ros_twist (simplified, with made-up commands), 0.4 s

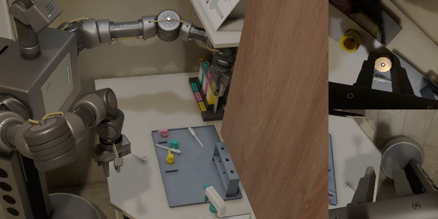R 400 -204 275, 0 0 -100, -68 -73 0, 28. L 658 444 162, 0 0 -100, 79 -61 0, 25. Base. Camera 718 -1014 1327, -15 73 -67, 97 25 6

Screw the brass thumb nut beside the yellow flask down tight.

right_twist: {linear: {x: 0.000, y: 0.000, z: 0.000}, angular: {x: 0.00, y: 0.00, z: 0.00}}
right_gripper: {position: 0.028}
left_twist: {linear: {x: -0.001, y: 0.001, z: 0.000}, angular: {x: 0.00, y: 0.00, z: -2.16}}
left_gripper: {position: 0.000}
cmd_vel: {linear: {x: 0.000, y: 0.000}, angular: {z: 0.000}}
